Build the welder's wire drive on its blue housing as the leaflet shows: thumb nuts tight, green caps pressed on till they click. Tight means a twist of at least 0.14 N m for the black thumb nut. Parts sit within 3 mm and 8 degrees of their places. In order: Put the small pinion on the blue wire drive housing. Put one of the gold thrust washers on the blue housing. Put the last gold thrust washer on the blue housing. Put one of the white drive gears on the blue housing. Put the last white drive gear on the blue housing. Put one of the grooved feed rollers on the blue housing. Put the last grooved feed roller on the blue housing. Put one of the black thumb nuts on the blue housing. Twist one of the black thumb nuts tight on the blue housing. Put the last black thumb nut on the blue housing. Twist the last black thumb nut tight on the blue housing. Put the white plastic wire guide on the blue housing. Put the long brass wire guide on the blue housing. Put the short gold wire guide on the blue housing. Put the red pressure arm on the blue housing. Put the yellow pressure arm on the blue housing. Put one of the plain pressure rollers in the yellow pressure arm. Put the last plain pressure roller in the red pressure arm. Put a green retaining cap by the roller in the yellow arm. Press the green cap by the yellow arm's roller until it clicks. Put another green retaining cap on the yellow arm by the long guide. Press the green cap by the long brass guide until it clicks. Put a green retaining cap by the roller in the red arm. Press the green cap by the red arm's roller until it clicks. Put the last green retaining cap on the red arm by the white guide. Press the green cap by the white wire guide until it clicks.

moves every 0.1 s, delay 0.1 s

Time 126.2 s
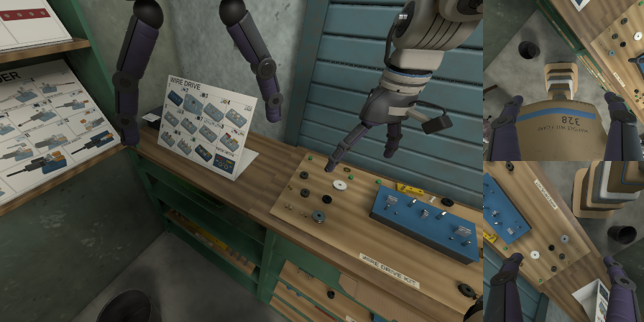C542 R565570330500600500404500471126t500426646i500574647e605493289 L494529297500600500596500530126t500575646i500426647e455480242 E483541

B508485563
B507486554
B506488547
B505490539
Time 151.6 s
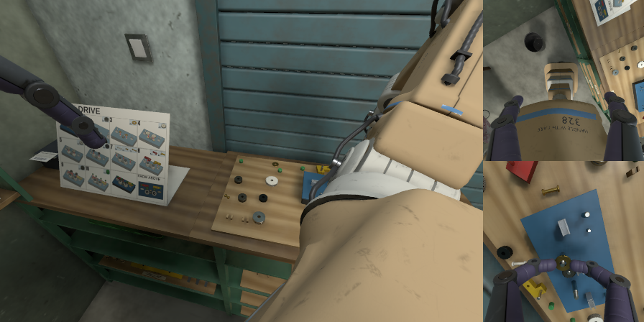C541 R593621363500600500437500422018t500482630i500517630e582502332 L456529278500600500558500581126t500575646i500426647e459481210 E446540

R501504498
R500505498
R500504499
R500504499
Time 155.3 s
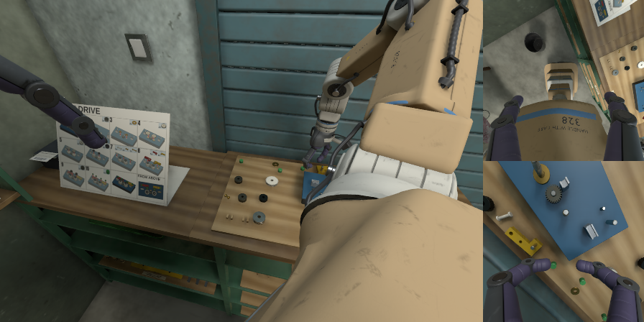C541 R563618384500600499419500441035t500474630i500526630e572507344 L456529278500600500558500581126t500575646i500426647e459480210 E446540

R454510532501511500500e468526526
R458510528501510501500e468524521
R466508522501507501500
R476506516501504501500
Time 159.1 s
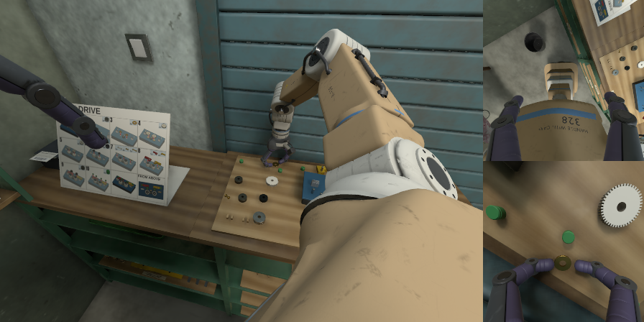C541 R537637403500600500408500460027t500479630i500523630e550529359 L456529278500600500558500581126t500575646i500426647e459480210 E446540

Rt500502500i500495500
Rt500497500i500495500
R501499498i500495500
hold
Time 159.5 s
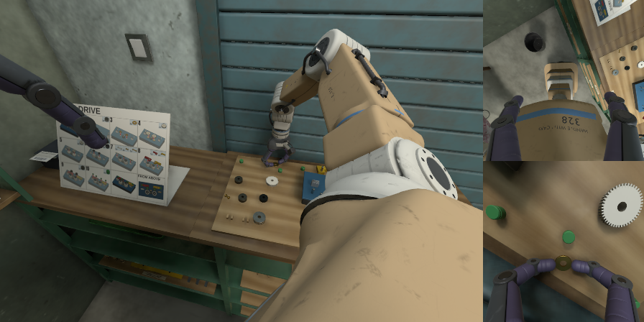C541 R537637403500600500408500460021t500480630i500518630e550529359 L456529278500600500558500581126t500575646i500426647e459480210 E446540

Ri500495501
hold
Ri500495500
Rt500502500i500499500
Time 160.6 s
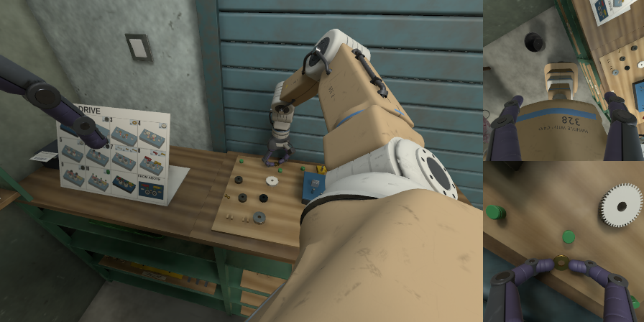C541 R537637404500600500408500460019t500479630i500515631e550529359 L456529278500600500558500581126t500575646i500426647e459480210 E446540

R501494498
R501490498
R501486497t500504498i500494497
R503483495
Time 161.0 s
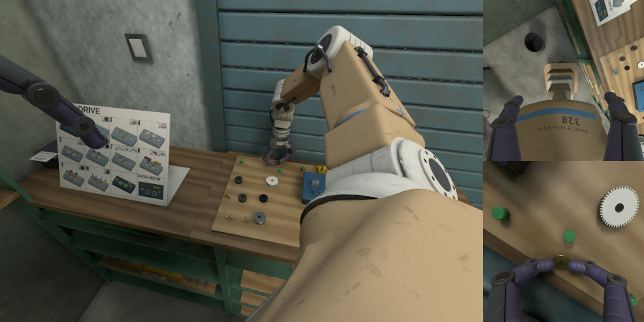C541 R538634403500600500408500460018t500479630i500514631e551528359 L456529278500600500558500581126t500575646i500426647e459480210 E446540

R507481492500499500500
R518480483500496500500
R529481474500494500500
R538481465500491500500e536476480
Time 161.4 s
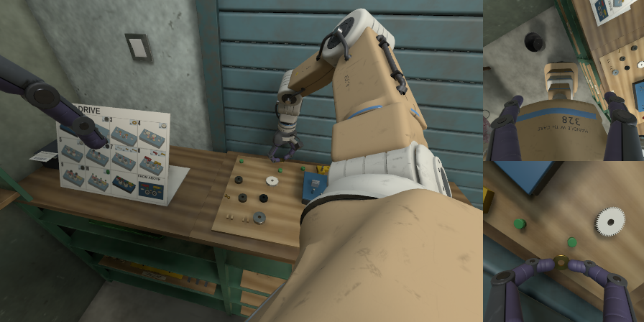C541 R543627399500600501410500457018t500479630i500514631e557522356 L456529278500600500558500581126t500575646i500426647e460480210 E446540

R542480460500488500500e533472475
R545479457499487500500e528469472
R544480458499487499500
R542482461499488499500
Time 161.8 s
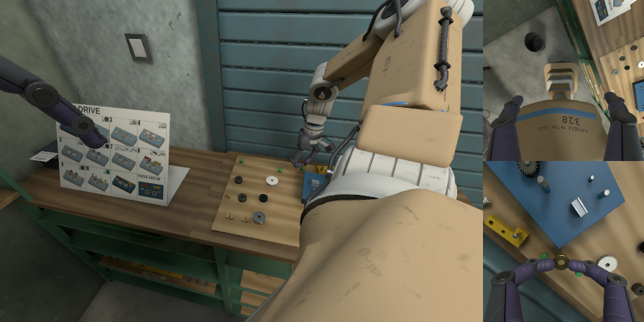C541 R559620383499600501418500443018t500479630i500514631e571510346 L456529278500600500558500581126t500575646i500426647e459481210 E446540

R539485465499490499500
R532491471499493500500
R525496477499495500500
R515502485500497500500
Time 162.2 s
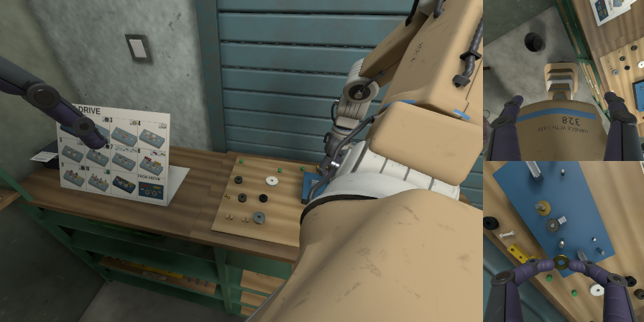C541 R574616370499600500426500433018t500479630i500514631e578500335 L456529278500600500558500581126t500575646i500426647e459481210 E446540

R507505492
R503503496
R501500498499500499500
hold
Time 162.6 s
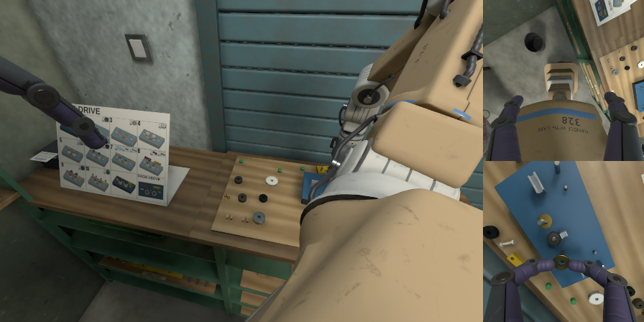C541 R577617368499600500427500431018t500479630i500514631e579500333 L456529278500600500558500581126t500575646i500426647e459481210 E446540

hold
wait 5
R500499499501500500500
R499500498
R498501498501499501500
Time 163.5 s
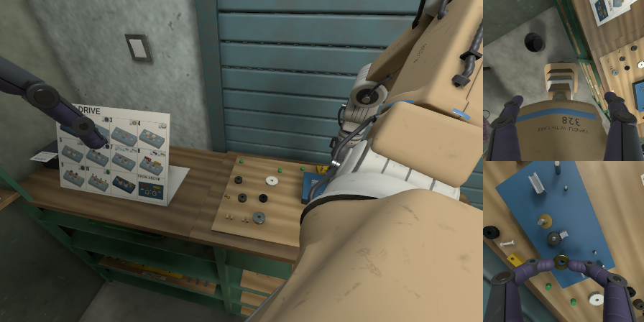C541 R577618368500600500427500431018t500479630i500514631e579500334 L456529278500600500558500581126t500575646i500426647e459480210 E446540

R498502498
R500504499500500500500
R500505499
R500505499
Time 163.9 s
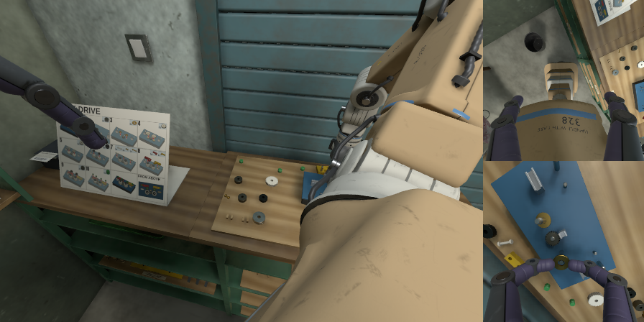C541 R577619368499600501428500431018t500479630i500514631e580501334 L456529278500600500558500581126t500575646i500426647e459481210 E446540

R500504498
R500504498
R500504498
R500504499
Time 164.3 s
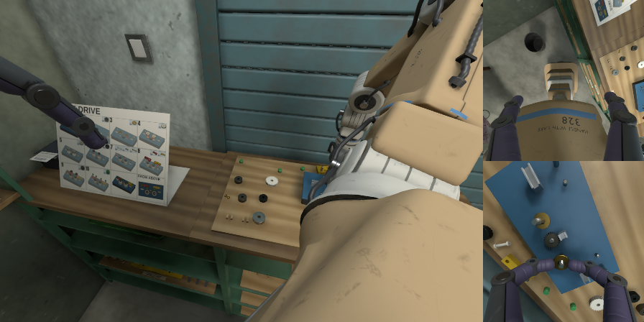C541 R576622367500600500428500431018t500479630i500514631e580503335 L456529278500600500558500581126t500575646i500426647e459480210 E446540

R500504499
R500504499
R500505499
R500505499
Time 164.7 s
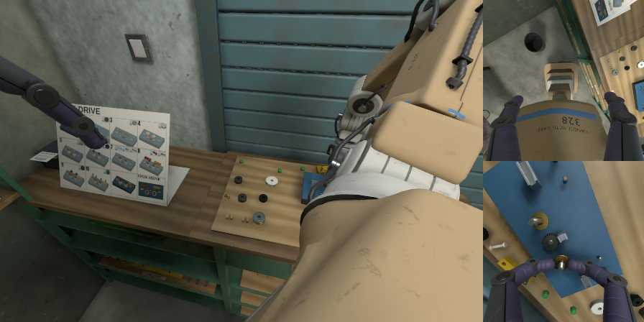C541 R576624368500600500428500431018t500479630i500514631e580505337 L456529278500600500558500581126t500575646i500426647e459480210 E446540

R500504499
R500504499i500495498
R500504499
R500503499
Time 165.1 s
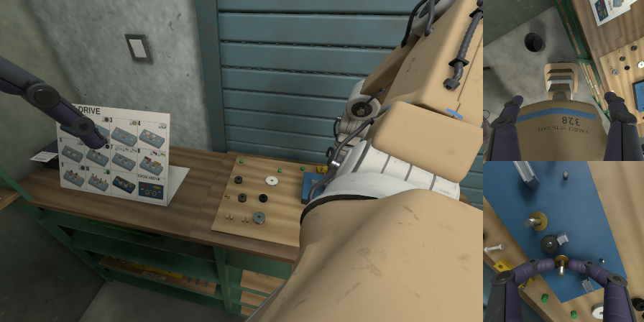C541 R576627368500600500428500431018t500479630i500514631e581507338 L456529278500600500558500581126t500575646i500426647e459481210 E446540

hold
R500498499
hold
hold
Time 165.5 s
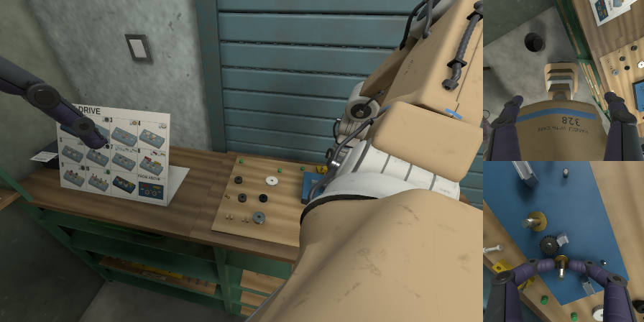C541 R577627368500600500428500431018t500479630i500514631e581508338 L456529278500600500558500581126t500575646i500426647e459481210 E446540

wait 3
Rt500503499i500496498
Rt500501500i500499500
Rt500499500i500501500
Rt500496500i500504500
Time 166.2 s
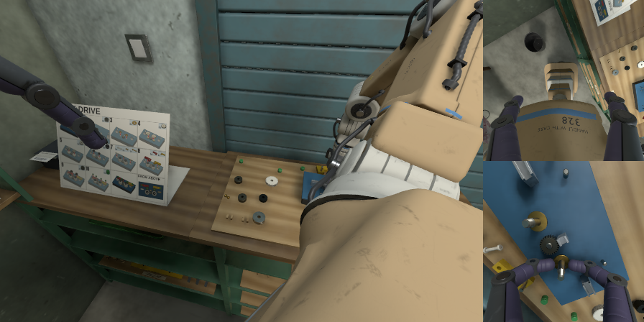C541 R576627368500600500428500431018t500480630i500514631e581508338 L456529278500600500558500581126t500575646i500426647e459481210 E446540

Rt500494500i500507500
Rt500497500i500508500
hold
Rt500502500
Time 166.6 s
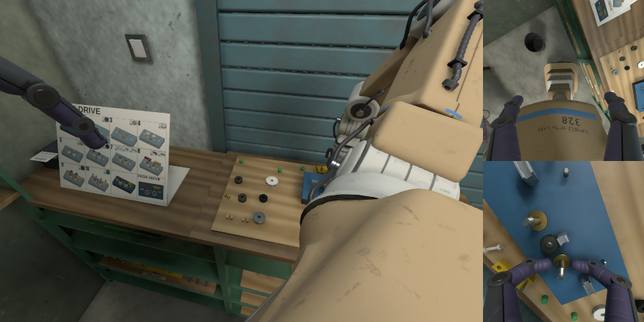C541 R576627368500600500428500431028t500475630i500520631e581508338 L456529278500600500558500581126t500575646i500426647e459480210 E446540

hold
Rt500501500
hold
R500497498
R500494498
R500482498
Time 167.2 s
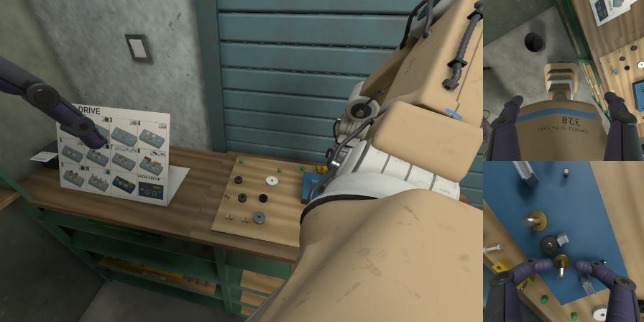C541 R576627368500600500428500431030t500476630i500523631e581507338 L456529278500600500558500581126t500575646i500426647e459480210 E446540

R500470498
R500463498
R500466498
R501479499
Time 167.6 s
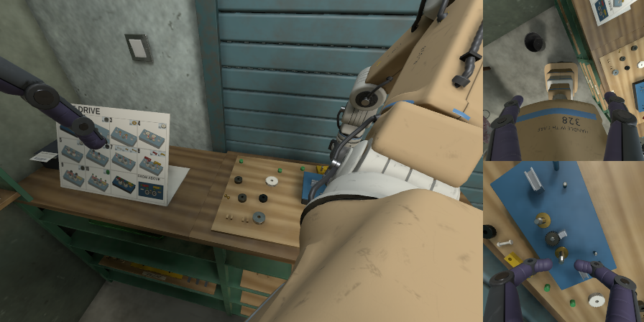C541 R576617367500600501428500431030t500476630i500523631e579500333 L456529278500600500558500581126t500575646i500426647e459480210 E446540

R501492499
hold
hold
hold
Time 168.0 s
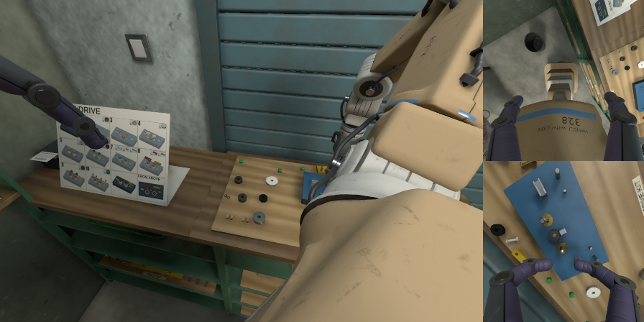C541 R577612368500600500428500431030t500476630i500523631e578497330 L456529278500600500558500581126t500575646i500426647e459481210 E446540

Rt500493507i500507506
Rt500480515i500524515
Rt500465516i500536516
Rt500460509i500539509
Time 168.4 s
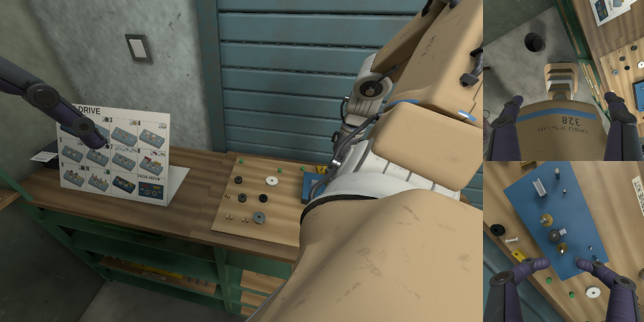C541 R577612367500600500428500431046t500468638i500531638e579497330 L456529278500600500558500581126t500575646i500426647e459480210 E446540

Rt500473502
Rt500484498i500516498
Ri500508499
Rt500496499
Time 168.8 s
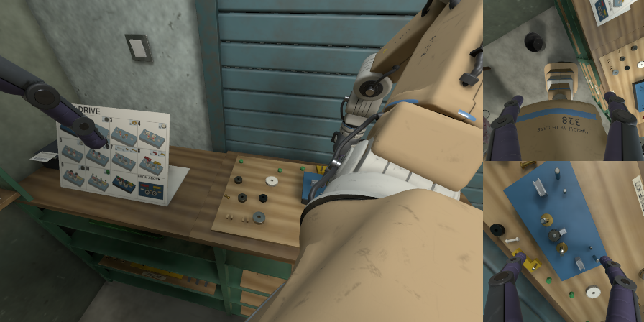C541 R577612367500600500428500431123t500429647i500569647e578497330 L456529278500600500558500581126t500575646i500426647e459481210 E446540

R500498499
R498498500t500506501i500492500
R489497502t500513500i500488500
R477496504500499500500t500512500i500489500
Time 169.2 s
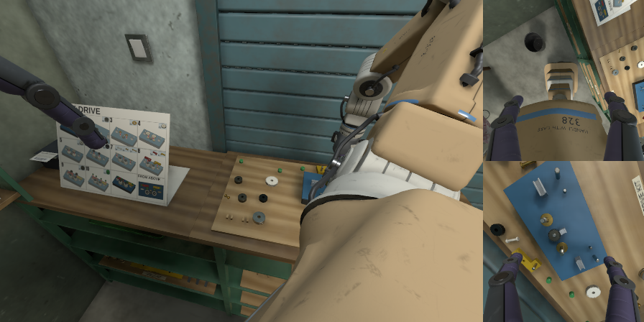C541 R576612368500600500428500431126t500427646i500572647e578497330 L456529278500600500558500581126t500575646i500426647e459481210 E446540

R462497508t500509499i500490499
R450500511500499500500t500506500i500489500
R444505513500499500500t500505500i500489500
R444509513t500505500i500488500e475515528
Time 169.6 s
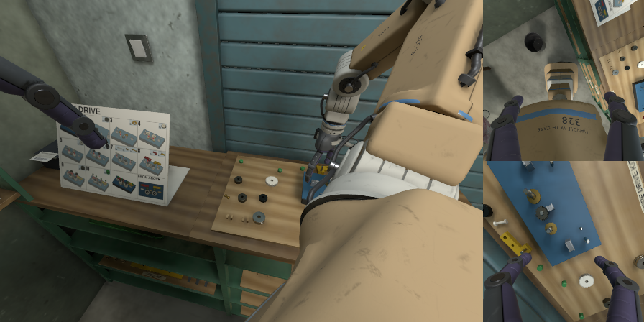C541 R562612371500600500428500430099t500441646i500557647e574498335 L456529278500600500558500581126t500575646i500426647e459481210 E446540

R448513512500499501500t500506500i500489500e473517527
R454515510500498501500t500507500i500489500
R463514508t500508500i500488500
R472512506t500508500i500490500
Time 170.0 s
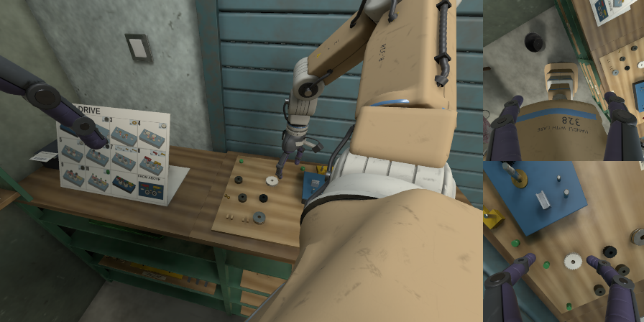C541 R540617377500600500430500429079t500448646i500544647e563504346 L456529278500600500558500581126t500575646i500426647e459480210 E446540

R482509503t500508500i500495500
R490506501t500508500i500497500
Rt500508500i500498500
R499499499t500501499i500496499
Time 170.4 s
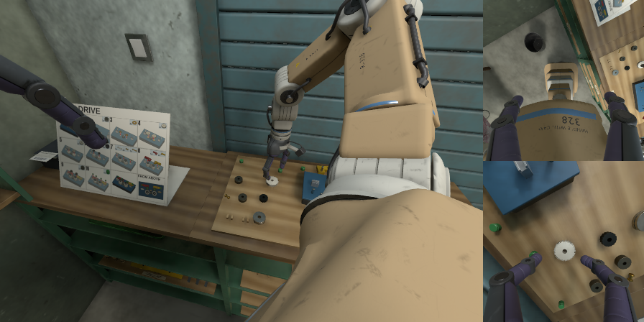C541 R532622379500600500430500429060t500458646i500535647e557509351 L456529278500600500558500581126t500575646i500426647e460480210 E446540

R500498498t500504499i500490498
Rt500502500i500498500
Rt500506500i500495500
Rt500503501i500505501
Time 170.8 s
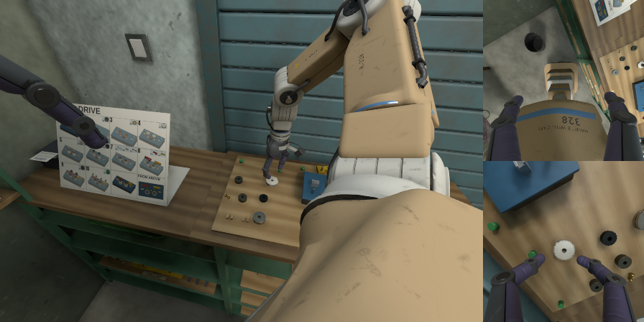C541 R531622379500600500430500429048t500463646i500529646e557509351 L456529278500600500558500581126t500575646i500426647e459480210 E446540

hold
hold
hold
hold
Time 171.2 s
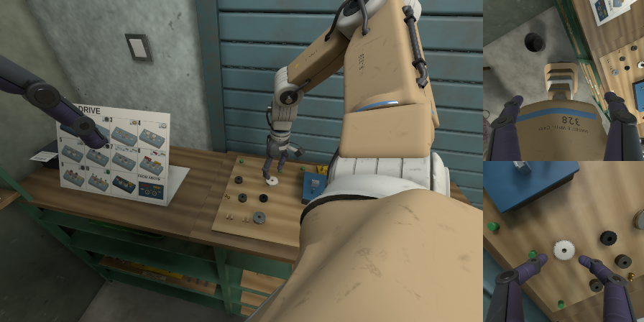C541 R531622379500600500430500429050t500466646i500533647e557509351 L456529278500600500558500581126t500575646i500426647e459480210 E446540

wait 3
R499508498
R498517498
R499520499
R500516499
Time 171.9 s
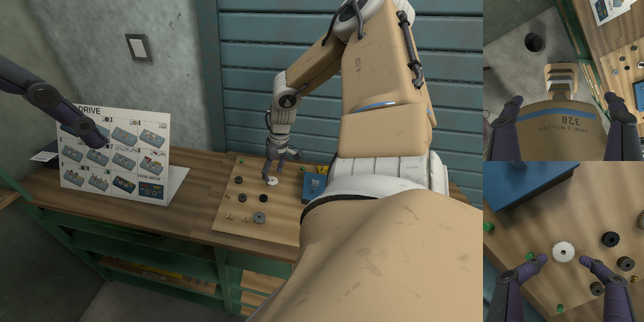C541 R531626379500600500430500429050t500466646i500533647e556512353 L456529278500600500558500581126t500575646i500426647e459480210 E446540

R500510499
R500506498t500506500i500495500
R500502498
R500500498t500506500i500495500
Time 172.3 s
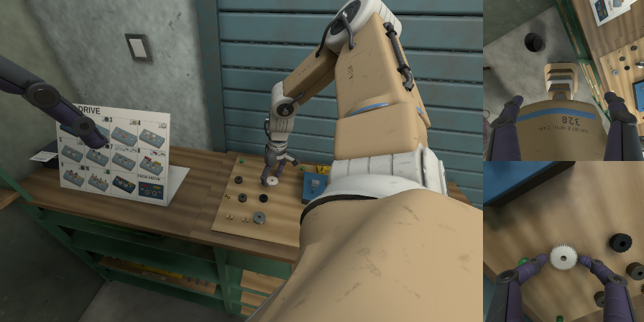C541 R531632379500600500430500429048t500467647i500533647e555516354 L456529278500600500558500581126t500575646i500426647e459480210 E446540

R501499499t500506500i500495500
Rt500506500i500495500
Rt500507499i500495500
Rt500504499i500497499
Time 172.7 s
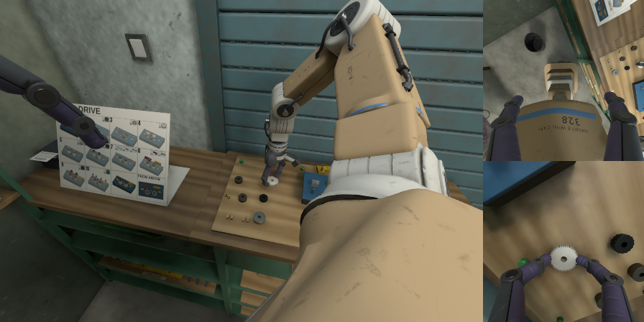C541 R531632379500600500430500429037t500473647i500527647e555516355 L456529278500600500558500581126t500575646i500426647e459480210 E446540

Rt500508497i500491497
Rt500511496i500484495
R500499498t500512496i500483495
Ri500483495
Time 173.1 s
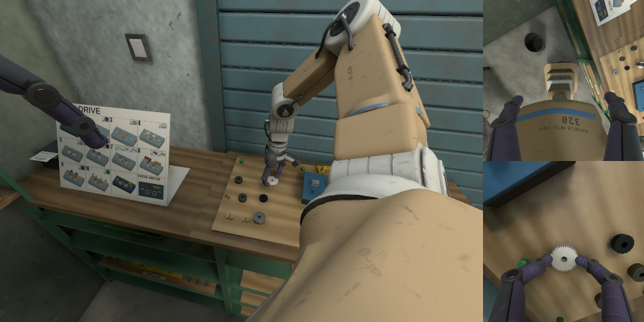C541 R531632379500600500430500429034t500475646i500526646e555516355 L456529278500600500558500581126t500575646i500426647e459480210 E446540

R501497498
R505489497
R512479496
R527471492e519477484
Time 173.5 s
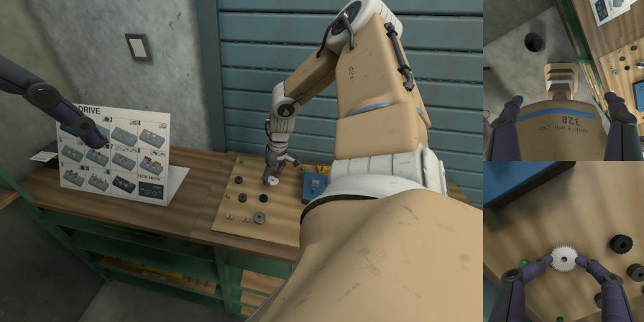C541 R532631379500600500430500429034t500475646i500526646e557515354 L456529278500600500558500581126t500575646i500426647e459480210 E446540

R543468488500501499500
R553467486
R557468485500502500500
R558474485500502500500
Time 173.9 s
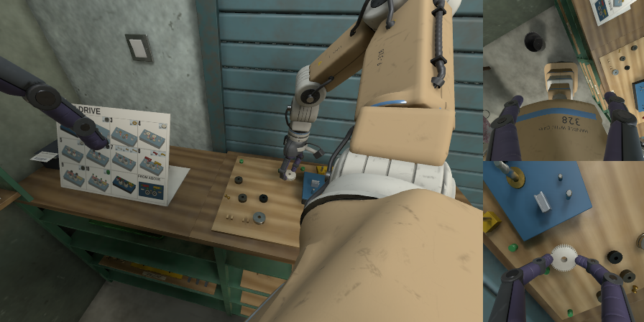C541 R547619375500600501429500429034t500475646i500526646e567504344 L456530278500600500558500581126t500575646i500426647e459480210 E446540

R558482485e517484474
R551490487499501499500
R540495489
R526501493
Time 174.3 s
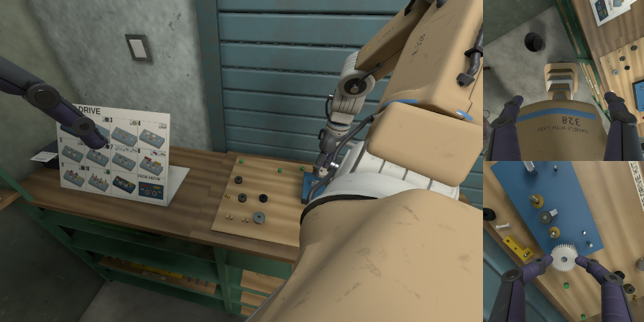C541 R570612370499600501428500431034t500475646i500526646e576497333 L456529278500600500558500581126t500575646i500426647e459481210 E446540

R514505496
R505504497
hold
hold
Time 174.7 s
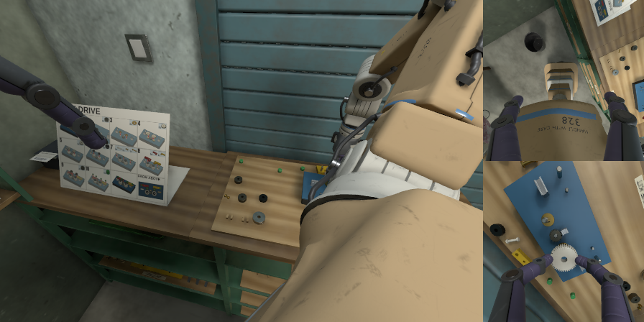C541 R577613368500600500428500431034t500475646i500526646e578498331 L456529278500600500558500581126t500575646i500426647e459481210 E446540

hold
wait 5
R501499499
R501500500500501500500
R500502500
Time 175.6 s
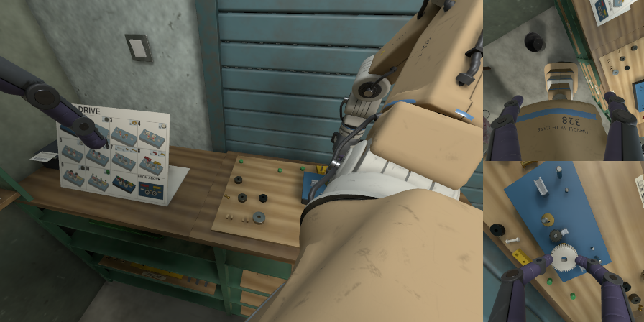C541 R577613368500600500428500431034t500475646i500526646e578498332 L456529278500600500558500581126t500575646i500426647e459480210 E446540

R500503499
R500504499
R500504499
R500505499
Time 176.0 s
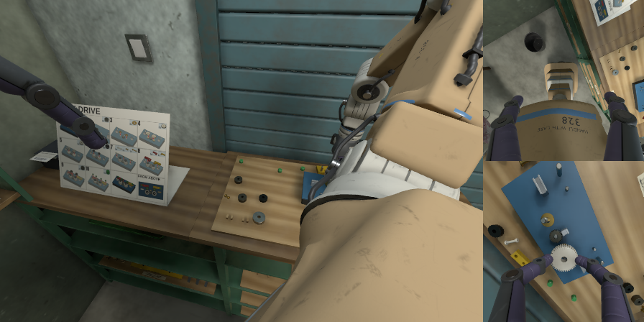C541 R577615369500600500427500432034t500475646i500526646e578499333 L456529278500600500558500581126t500575646i500426647e459481210 E446540

R500505498
R500504498
R500504498
R500504499
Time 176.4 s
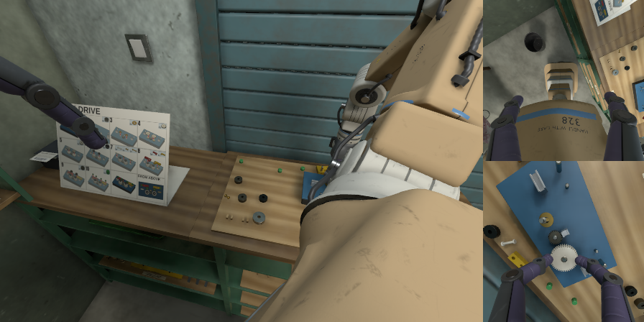C541 R577618368500600500427500432034t500475646i500526646e579501334 L456529278500600500558500581126t500575646i500426647e459480210 E446540

R500504499
R500504499
R500505499
R500505499
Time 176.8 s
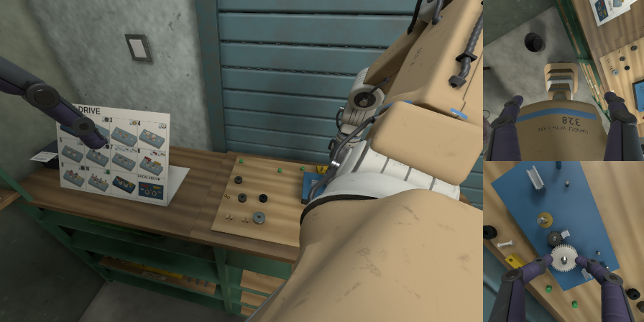C541 R577620369500600500427500432034t500475646i500526646e579503335 L456529278500600500558500581126t500575646i500426647e459480210 E446540

R500504498
R500504498
hold
hold
